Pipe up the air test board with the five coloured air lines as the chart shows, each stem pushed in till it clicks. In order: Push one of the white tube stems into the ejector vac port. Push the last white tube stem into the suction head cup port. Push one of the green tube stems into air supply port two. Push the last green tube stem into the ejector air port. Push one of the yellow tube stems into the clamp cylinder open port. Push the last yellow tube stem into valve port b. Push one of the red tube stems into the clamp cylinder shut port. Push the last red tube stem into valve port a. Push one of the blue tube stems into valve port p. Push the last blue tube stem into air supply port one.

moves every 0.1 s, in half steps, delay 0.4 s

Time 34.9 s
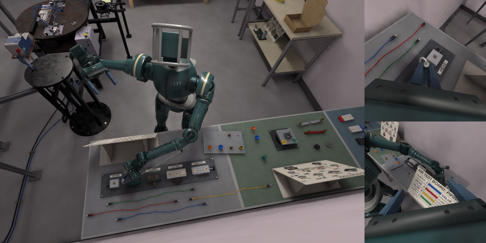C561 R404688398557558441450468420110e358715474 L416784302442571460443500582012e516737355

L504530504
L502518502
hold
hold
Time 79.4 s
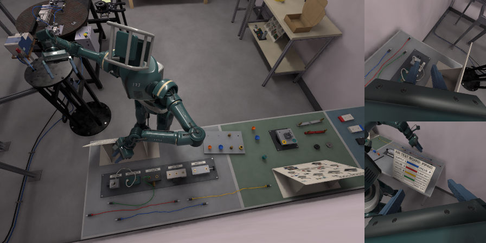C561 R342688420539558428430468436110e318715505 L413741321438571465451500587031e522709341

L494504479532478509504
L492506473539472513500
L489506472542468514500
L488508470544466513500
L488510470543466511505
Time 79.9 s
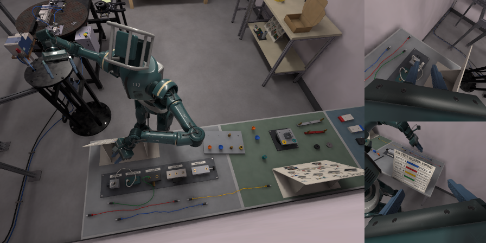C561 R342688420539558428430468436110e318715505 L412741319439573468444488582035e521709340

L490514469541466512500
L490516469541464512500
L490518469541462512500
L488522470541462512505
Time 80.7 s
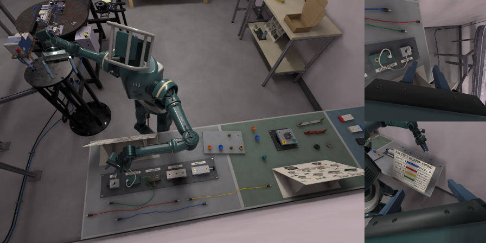C561 R342688420539558428430468436110e318715505 L407747306438577484422441520045e513712337

L489532468537460511500
L489534468536460510503
L489534468536458510500
L489534466536456510500
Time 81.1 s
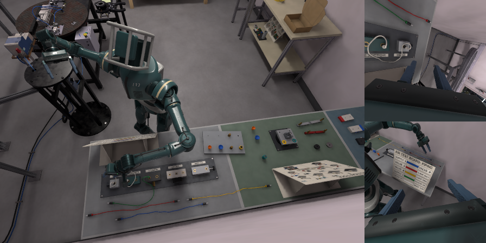C561 R342688420539558428430468436110e318715505 L404753299437577488426436478049e509713335

L489538466534458510500
L489540466534458510500
L489540468532458511500
L490540469530460510503
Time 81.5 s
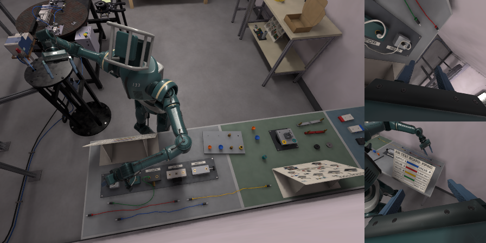C561 R342688420539558428430468436110e318715505 L402760293435576489441441444052e506716334

L492540469527462509500
L490542469527462509500
L489548468528458511500e473514498
L491554465529456512500
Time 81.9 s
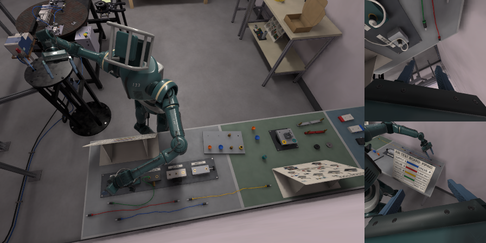C561 R342688420539558428430468436110e318715505 L399769285434574486472458414053e500721332

L491558465529454512500
L491560465527456513500
L491556467524458512500
L493550471521464511500
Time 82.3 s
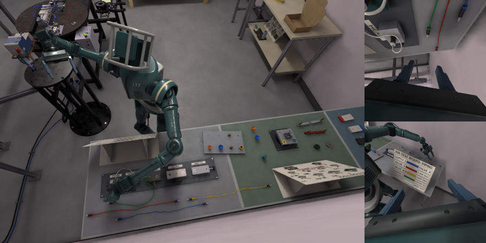C561 R342688420539558428430468436110e318715506 L397780278433572481503478403055e493725332

L495528483513480506500
hold
L500498500
hold
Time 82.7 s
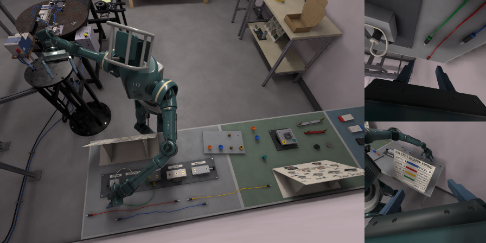C561 R342688420539558428430468436110e318715506 L395792271434571475534498406055e486731333

hold
hold
hold
L498498501
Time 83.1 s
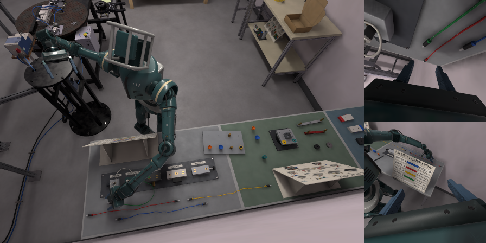C561 R342688420539558428430468436110e318715506 L395793270434571474537500407055e485732333

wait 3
L501520502500500500473
L502540506
L502550506500502500500
L503548503
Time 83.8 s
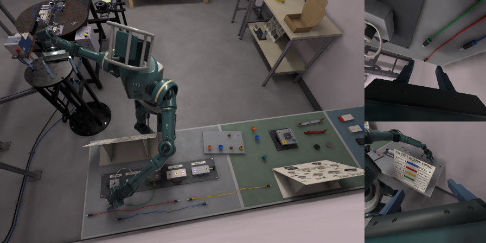C561 R342688420539558428430468436110e318715506 L395793270434571474537500407055e485732333

L501544504
L501538502
L500532500
L502526499
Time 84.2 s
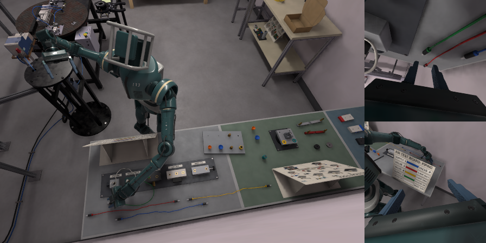C561 R342688420539558428430468436110e318715506 L395801271434571475536500407030e483736334

L503516501
hold
hold
hold
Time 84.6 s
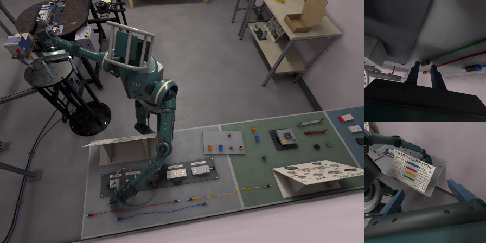C561 R342688420539558428430468436110e318715506 L395810272434571475536500407028e479742336

L499504498
L499508498
hold
hold
L500506500499500498472
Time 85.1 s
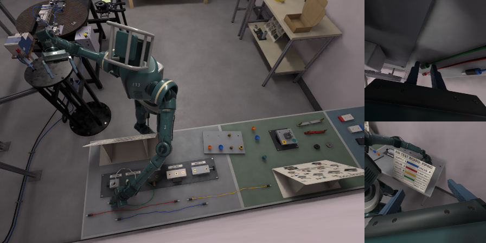C561 R342688420539558428430468436110e318715506 L395810272434571475536500407028e479743336

L500504500
hold
L500502496500500500500
hold
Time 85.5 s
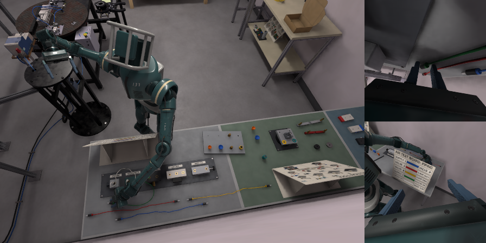C561 R342688420539558428430468436110e318715506 L395810272434570475536501407028e479743337

hold
hold
hold
L500478500e513478490
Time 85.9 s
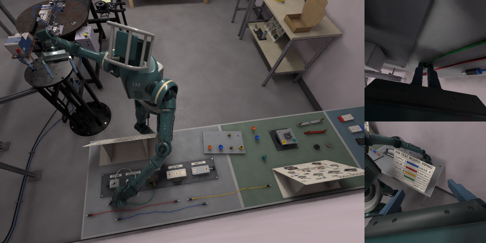C561 R342688420539558428430468436110e318715506 L395810272434571475535500407012e479743336

L500450500
L499422498
L501412504497504499500
L506420510490516495500
L513438516483528489500
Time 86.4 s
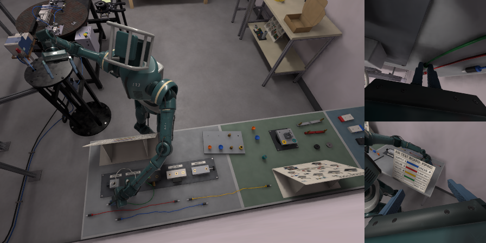C561 R342688419539558428430468436110e318715505 L395807272434571475536500407012e480741336

L516464519480532486500
L517484521478532487500
L518492523473536487500e526486501
L520492524472540483500
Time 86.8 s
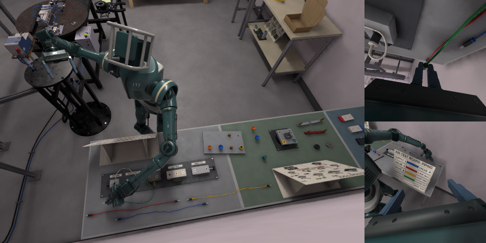C561 R342688420539558428430468436110e318715505 L397789273434572477525492404012e489729332

L523492525470542484500
L523492525468542485500
L521492526468542485500
L520492524468542485500
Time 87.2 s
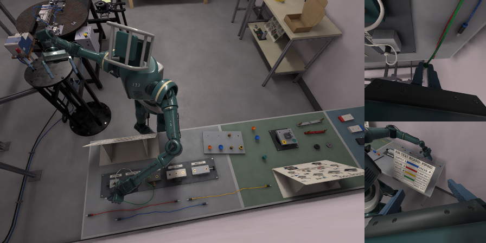C561 R342688420539558428430468436110e318715505 L400786278436574480501474403012e494727332

L522492524466540485500
L522492524466540483500
L522492524466538483500
L521492522464540484500e529482508
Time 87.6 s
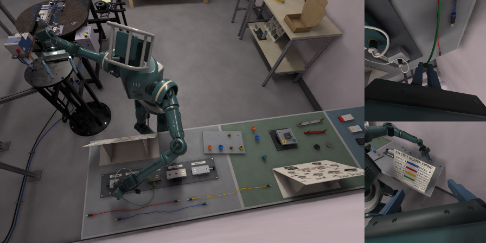C561 R342688420539558428430468436110e318715505 L406784284438577482464452420012e502724334

L521492522466538485500
L521492522466538483500
L521492522463536482500
L521492522464536484500
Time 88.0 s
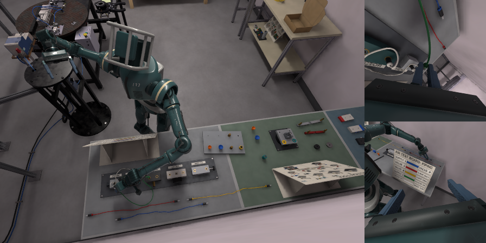C561 R342688420539558428430468436110e318715505 L411782289441578479438440451012e508722335

L521492522465536482500
L521490520465534482500
L521490520463534482500
L521492520462536480500
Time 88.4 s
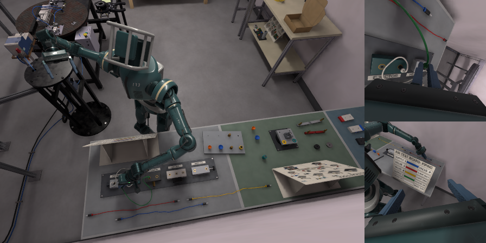C561 R342688420539558428430468436110e318715506 L415781293444579474423439483012e512720337

L521492520463534478500
L521492520462532479500
L521492520462532480500
L521492520462532479500
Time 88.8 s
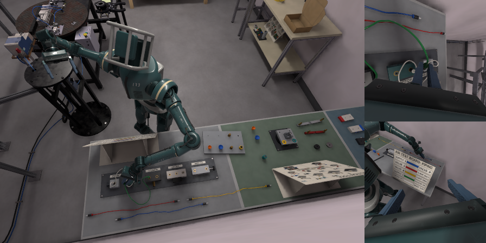C561 R342688420539558428430468436110e318715506 L420779297446577467416450521012e518718339

L520498518463530478500
L517508517466528479500
L511528513474520484500e505500502
L507544508486512491500
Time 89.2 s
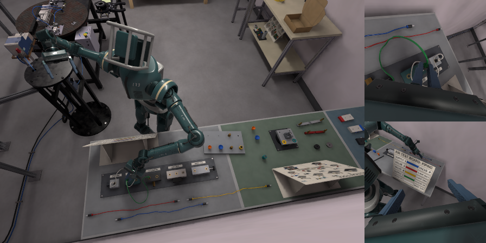C561 R342688420539558428430468436110e318715506 L424777302448575458419474553012e523717342

L503532503
L503514501
L500502500500500500500
hold
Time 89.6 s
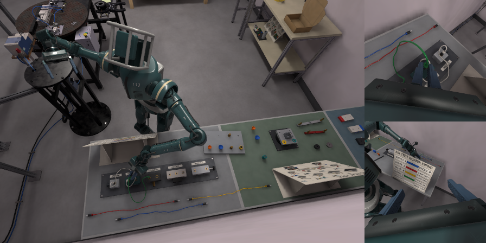C561 R342688420539558428430468436110e318715505 L428781305450571450429499571012e526718344

hold
L512512508
L520524518
L519530516
L508528510
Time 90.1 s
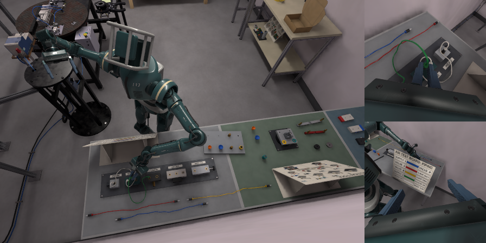C561 R342688420539558428430468436110e318715505 L428783305450571451430500571012e526718344

L503518503
hold
hold
L500510494
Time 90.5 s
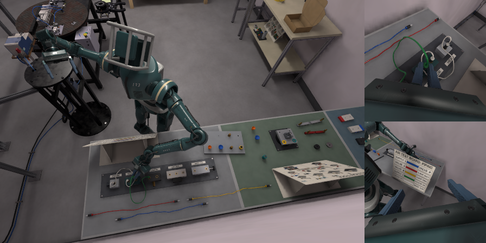C561 R342688420539558428430468436110e318715505 L431788308450571450430500571012e528720345

L499520487
L496520491
L495514498
L492506501
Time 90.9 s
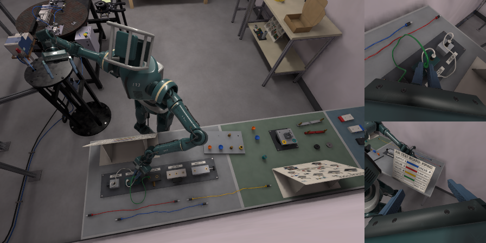C561 R342688420539558428430468436110e318715505 L431790308450571451430500571012e527720345

L490500502
hold
hold
L506498498
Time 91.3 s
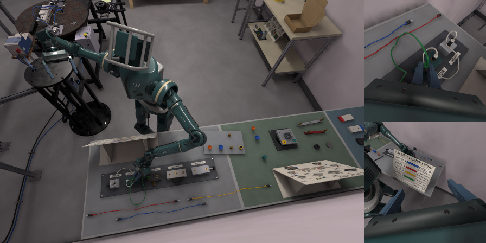C561 R342688420539558428430468436110e318715505 L431794306450571451430500571012e526721344

L512498497
L508498499
hold
hold
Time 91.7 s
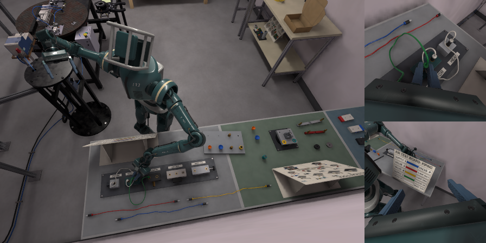C561 R342688420539558428430468436110e318715505 L429794306450571451430500571012e525722344

L500504500
L500508500
L500510500
L500510500
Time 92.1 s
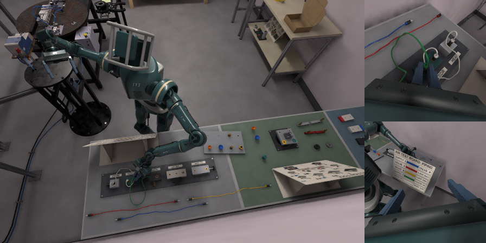C561 R342688420539558428430468436110e318715505 L431793306450571451430500571012e526721344

hold
hold
L500504500
hold
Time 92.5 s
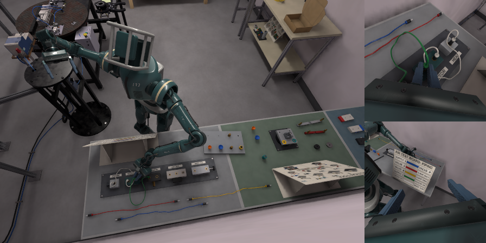C561 R342688420539558428430468436110e318715505 L431795306450571450430500571012e525722344

hold
L500514500
L501522502
L503528501
L503532503
L504534505
L506534504
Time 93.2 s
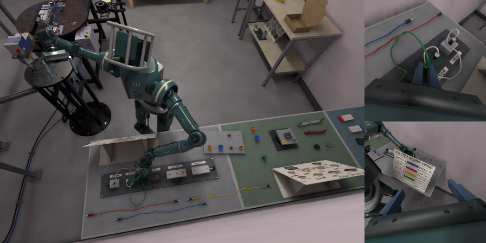C561 R342688420539558428430468436110e318715505 L431796306449570450430500571012e525723344

L507530508
L507532508
hold
L507532508
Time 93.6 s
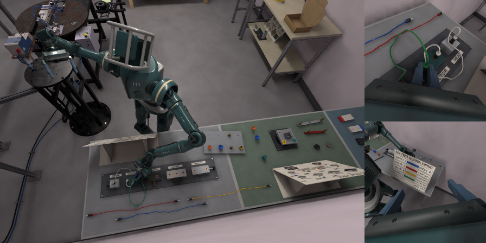C561 R342688420539558428430468436110e318715505 L431798306448569449430500571012e525724344

hold
hold
L505524507
L504514505
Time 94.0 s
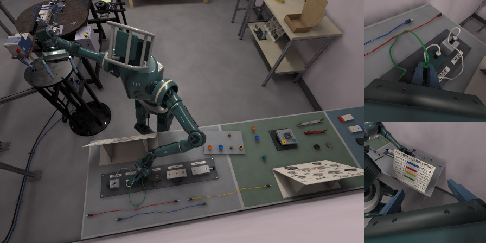C561 R342688420539558428430468436110e318715505 L431798306448568448430500571012e525724344

L501504502
L498496501
hold
L498494501
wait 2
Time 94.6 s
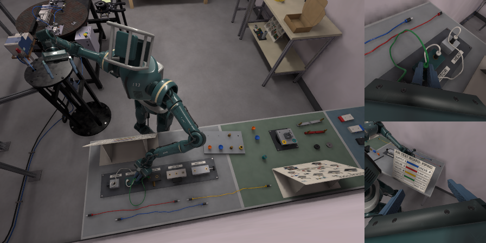C561 R342688420539558428430468436110e318715505 L431798306449570450430500571012e525724344

L498496501
L498498501498500501515
L500500500
L503504501
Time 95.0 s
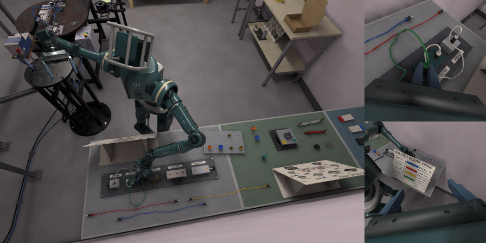C561 R342688419539558428430468436110e318715505 L431798306450571451430500571012e525723344

hold
L503498501
L511476511
L517446517500500500503
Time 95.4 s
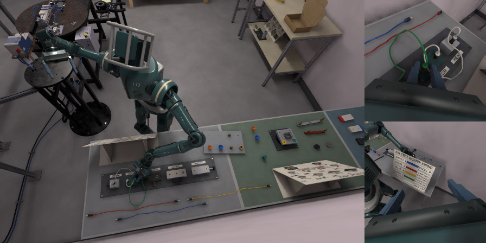C561 R342688420539558428430468436110e318715505 L431797306450571450430500571027e525724344

L514418514
L504404505
L498410501
L498430501
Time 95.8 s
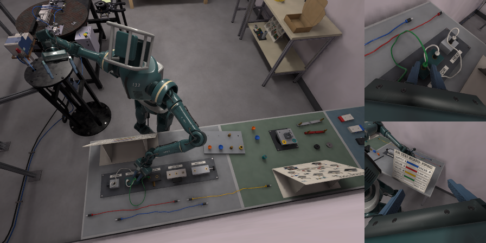C561 R342688419539558428430468436110e318715505 L432794307450571450430500571027e526723345

L500458500
hold
hold
hold
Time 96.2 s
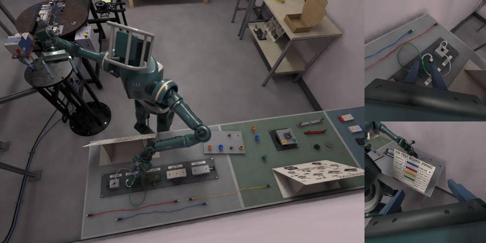C561 R342688420539558428430468436110e318715505 L433773309450571450430500571030e533716349

hold
B500501501
B496504507
B489511519
L503500501501500502500 B482519532
B476526541
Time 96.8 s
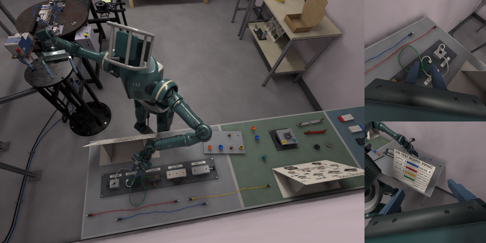C561 R342688420539558428430468436110e318715505 L433771309450571450430500571030e533716350

B473529547
B472530549
B473528548
B476525542
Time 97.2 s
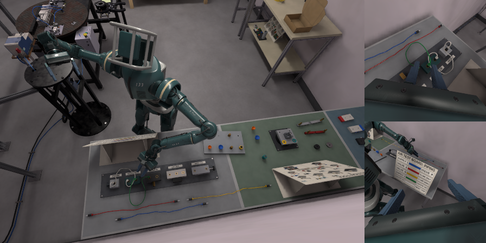C561 R349688415543558430434468432110e321715499 L446771309453571448426500567030e545716355

B481519532
B489511519
B496504508
B500504506
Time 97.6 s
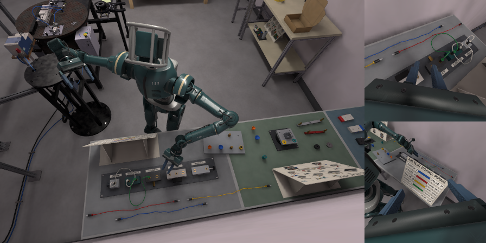C561 R373688405552558437444468424110e333715484 L484771314460571442417500556030e575716374

B501510511
B500518519
B500525526
B499529531
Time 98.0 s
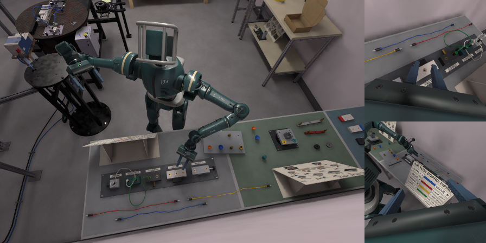C561 R385688402556558441449468420110e338715478 L502771319464570439414499550030e588716384

B499532534
B499534536
L502500500 B499533536
B498532535
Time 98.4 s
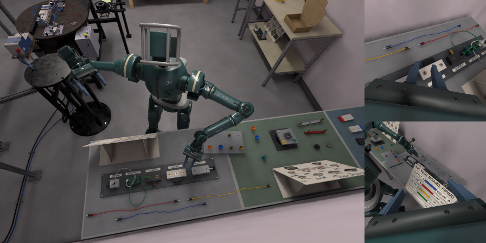C561 R393688395559558444454468418110e344715468 L515771318467571437411500546030e597716388

B499529532
B499525527
B500520521
B500513514
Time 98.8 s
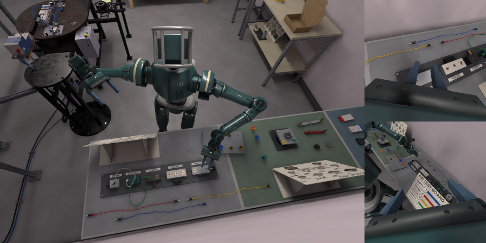C561 R417688381566558452464468412110e361715446 L547772319475571434406499535030e623716400

B500506507
hold
hold
hold
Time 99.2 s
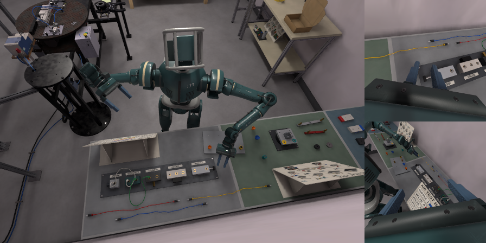C561 R432688374569558456470468410110e369715437 L566772322480571432404499528030e633716406

hold
L521506493496506483503
L542510486495510465506
L555514482495514455500
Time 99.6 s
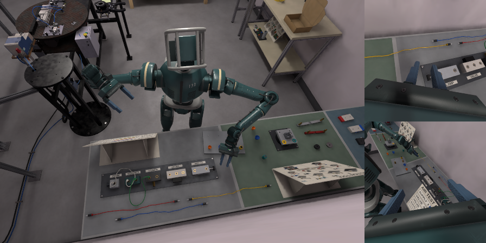C561 R434688373569558457471468410110e371715435 L568771322481571432404500527030e635716408

L559516480493516450509
L563516481495516451500
L565516481497516449507
L563516481501514450500
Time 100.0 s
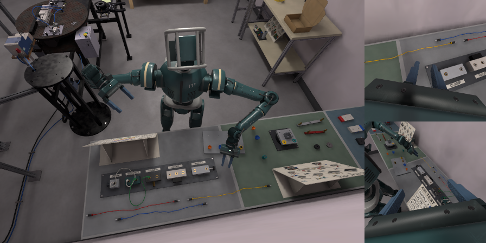C561 R434688373569558457471468410110e371715435 L574773320489571431407517532030e635716407

L564516479504514448503
L563514481507514451500
L563516483511512453500
L559514484512510457500
